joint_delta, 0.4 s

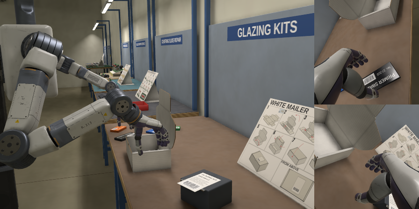R joints -27 24 37 130 53 -71 -20, 362 -401 143, 14 2 -99, 97 18 14, 73, tips 15 3 124, 21 91 125, 4 91 125, -13 91 122, -28 93 108. L joints 71 51 -102 94 100 -32 -38, 518 182 72, -1 0 -100, -38 93 0, 77, tips 15 -1 125, 21 -93 126, 4 -93 126, -13 -93 122, -27 -92 108. Torso joints 846. Base. Camera -102 -1285 480, 48 86 -18, 87 -49 -3

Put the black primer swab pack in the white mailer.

R500500500499500501499501t500500500i500500500m500500500r500500500l500500500 L433464509430521538435502t500501500i500500500m500500500r500500500l499498499 B500500500
